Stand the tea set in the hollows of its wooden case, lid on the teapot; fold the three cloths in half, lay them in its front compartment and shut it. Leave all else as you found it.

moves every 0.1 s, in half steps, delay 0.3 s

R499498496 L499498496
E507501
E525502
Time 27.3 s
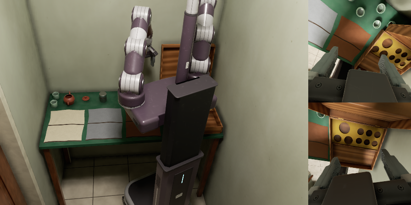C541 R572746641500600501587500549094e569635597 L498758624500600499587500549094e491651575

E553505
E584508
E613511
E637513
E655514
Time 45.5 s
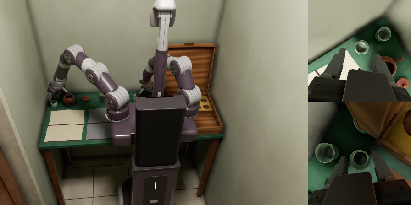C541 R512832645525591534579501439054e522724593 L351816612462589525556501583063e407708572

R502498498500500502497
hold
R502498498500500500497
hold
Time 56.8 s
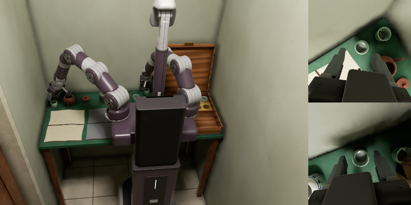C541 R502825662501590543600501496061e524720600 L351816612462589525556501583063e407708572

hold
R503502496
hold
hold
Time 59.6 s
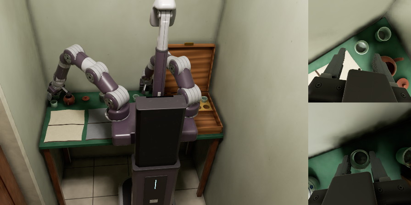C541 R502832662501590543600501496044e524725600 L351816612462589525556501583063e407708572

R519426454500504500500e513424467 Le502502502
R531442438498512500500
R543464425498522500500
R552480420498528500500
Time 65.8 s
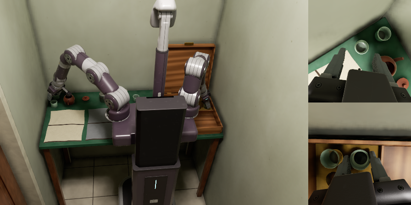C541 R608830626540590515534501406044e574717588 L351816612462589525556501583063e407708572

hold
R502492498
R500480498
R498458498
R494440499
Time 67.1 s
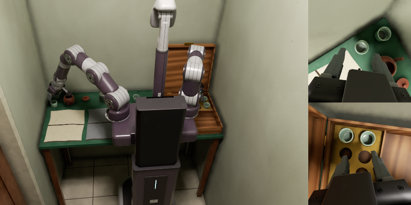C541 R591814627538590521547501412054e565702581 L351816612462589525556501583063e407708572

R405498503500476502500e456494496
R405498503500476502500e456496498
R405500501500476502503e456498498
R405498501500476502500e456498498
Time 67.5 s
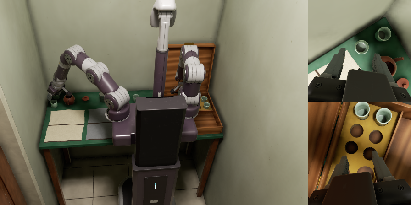C541 R571814628534590527561500421054e556701579 L351816612462589525556501583063e407708572

R405498501500474502500e456500498
R405498503500474502500e456500500
R405498503500476502500
R405498503500476502500
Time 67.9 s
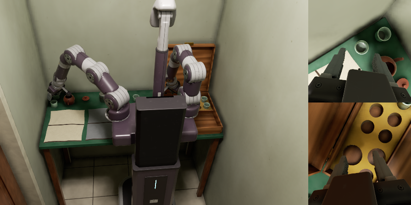C541 R551813629529590532573500432057e546701579 L351816612462589525556501583063e407708572

R405500503500476502500
R404500505500476502503
R404502507500476502500
R406504511500476502500
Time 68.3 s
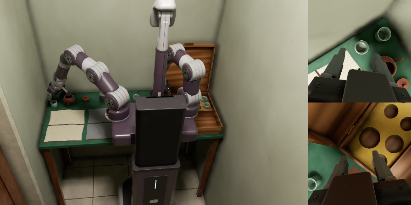C541 R531813629523590536584500446057e537701579 L351816612462589525556501583063e407708572

R407510517500474502500
R408516522500474502500
R409520528500474502500
R413522532499474504500
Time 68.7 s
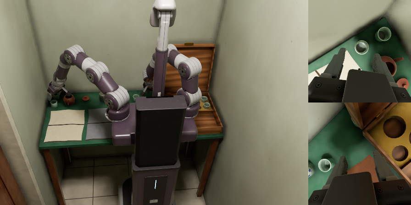C541 R511814631517590539592500461060e527704580 L351816612462589525556501583063e407708572

R423522532501476504500
R433520529502480502500
R451514521502484502500
R470508514500490502500
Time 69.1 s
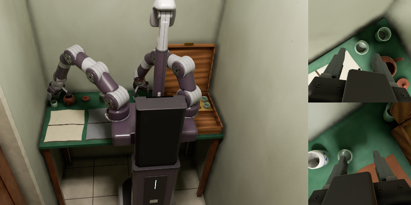C541 R495818637510591541597500476060e518710584 L351816612462589525556501583063e407708572

R487502506500494502500
hold
hold
R500498498
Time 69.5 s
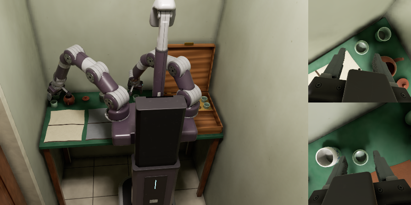C541 R484821642505590542599501487060e513715587 L351816612462589525556501583063e407708572

hold
hold
hold
hold
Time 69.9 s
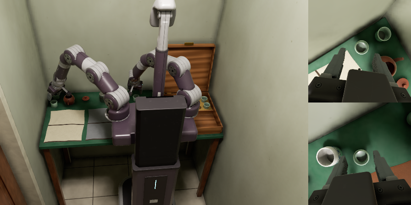C541 R483821642504591542599501488060e513716587 L351816612462589525556501583063e407708572

R502502498
R502510498
R502522498
R502532498
R502538498
R505536497502500500500
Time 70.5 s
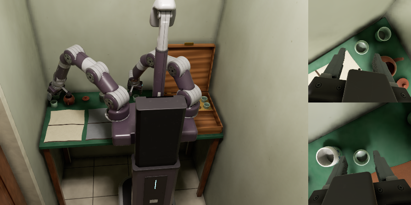C541 R483822642504591542599501488060e513717587 L351816612462589525556501583063e407708572

R505526497
R502516498
hold
hold
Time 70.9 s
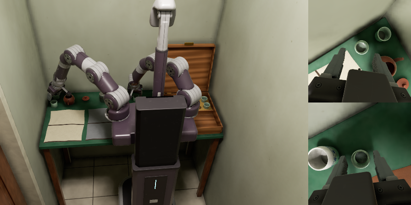C541 R483830642504590542599501488060e511723588 L351816612462589525556501583063e407708572

R502498498
R502498498500500500497
hold
R502498498500500500497
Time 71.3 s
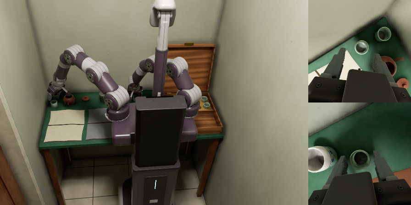C541 R483832642504590543599501488060e511725588 L351816612462589525556501583063e407708572

hold
R502498498500500502497
hold
R502498498500500500497
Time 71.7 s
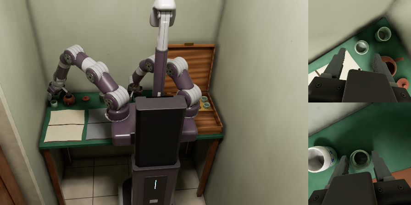C541 R483832642504590543599501488054e511725588 L351816612462589525556501583063e407708572

hold
R502498498500500500497
hold
R502498498500500500497
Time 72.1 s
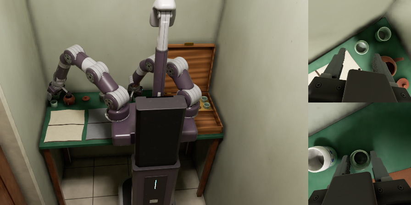C541 R483832642504590543599502488048e511725588 L351816612462589525556501583063e407708572

hold
R502498498502500500497
hold
hold
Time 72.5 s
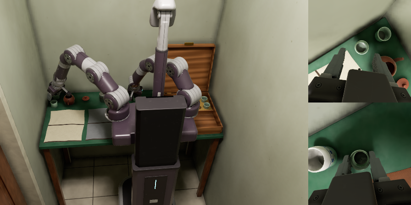C541 R483832642504590542599501488042e511725588 L351816612462589525556501583063e407708572

hold
hold
hold
hold
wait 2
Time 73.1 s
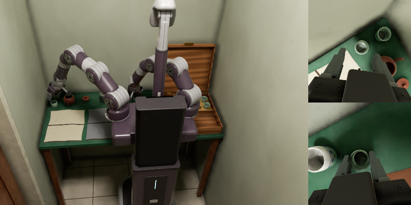C541 R483832642504590543599501488042e511725588 L351816612462589525556501583063e407708572

hold
R505490497
R507478493e500476502 Le500504502
R510458489e503458496 Le500504500
R512440486e512448486
R523428479500502500500e523436479 Le500504500
R540426477498506500500
R562442478498514500500
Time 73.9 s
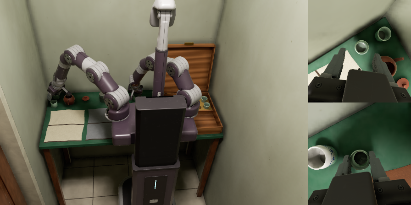C541 R484828641504590543599502488042e512720587 L351816612462589525556501583063e407708572

R582464479498524498500
R594480481498528498500
R598488481498528498500
R598490481498528498500
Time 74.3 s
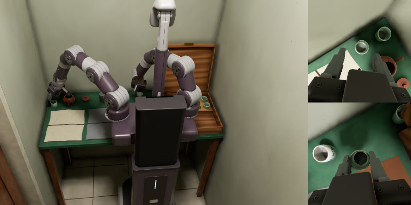C541 R492814637505590543599502483042e518707583 L351816612462589525556501583063e407708572

R597492483498528498500
R599492488500528498500
R600494492500528498500
R600496496500528498500
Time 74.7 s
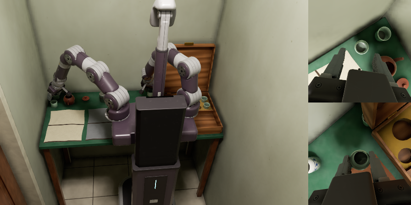C541 R508812633513591540594501467042e528702580 L351816612462589525556501583063e407708572

R599496500500528500500
R598498506500528500500
R598500510500530498500
R597502514500530498500
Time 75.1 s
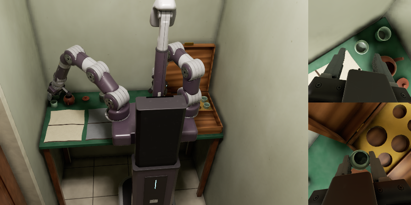C541 R531810631522591536585501447042e537699579 L351816612462589525556501583063e407708572

R595500513502528498500
R595500513502528498500e537504523 Le500502500
R597500514502528498500
R597502516500528498500
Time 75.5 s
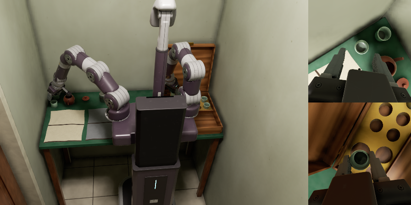C541 R548810633527591531574501433042e545699581 L351816612462589525556501583063e407708572

R595504515500528498500
R593514515502526498500
R587524514502524498500
R569538512
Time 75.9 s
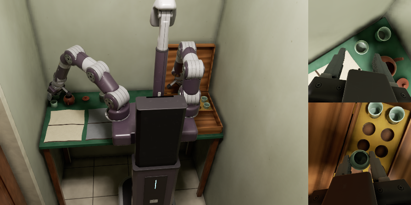C541 R570811637534591525557501418042e554700586 L351816612462589525556501583063e407708572

R549546511500506500500
R531540506
R520526505
R508512501502500498500
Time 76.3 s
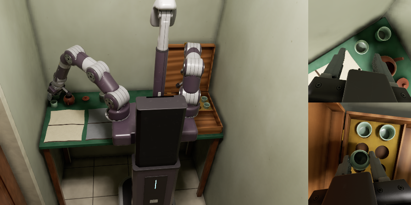C541 R587816640538591520544501410042e562706592 L351816612462589525556501583063e407708572

hold
hold
R502498498
hold
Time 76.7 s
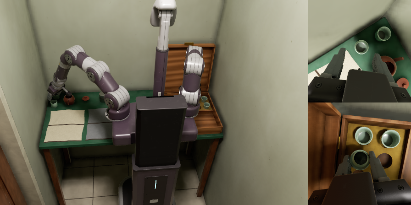C541 R591822641538591519543501410042e565711594 L351816612462589525556501583063e407708572

R502504498
R502508498
R500510498
R500510498
R500510500
